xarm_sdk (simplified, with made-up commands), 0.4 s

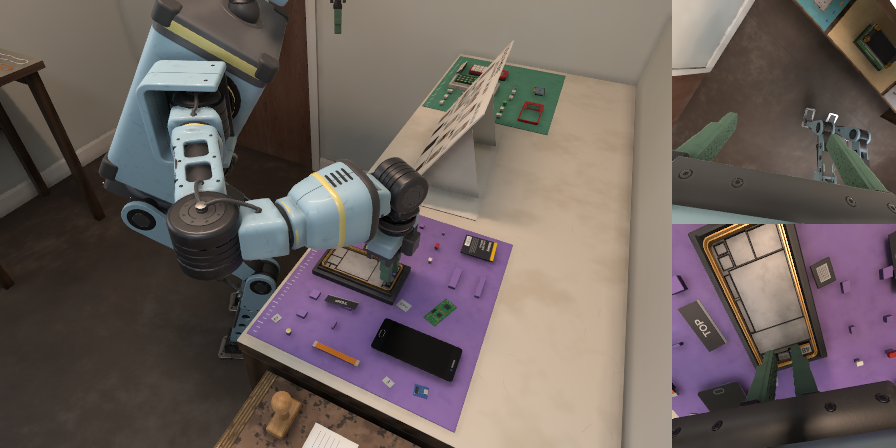R 439 -451 40, 0 0 -100, 55 84 0, 18. L 345 429 209, 0 0 -100, 0 -100 0, 110. Base. Camera 332 -1022 689, 0 74 -68, 100 0 0
right.set_servo_cartesian([438.9, -450.6, 39.6, 179.8, 0.1, 146.8])
right.set_gripper_position(142)
left.set_servo_cartesian([345.3, 428.8, 208.7, 180.0, 0.0, 0.0])
left.set_gripper_position(850)
base.move(0.0, 0.0, 0.0)

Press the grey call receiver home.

right.set_servo_cartesian([438.3, -451.5, 31.6, 179.9, 0.0, 146.4])
left.set_servo_cartesian([345.4, 428.9, 208.5, 180.0, 0.0, 0.0])
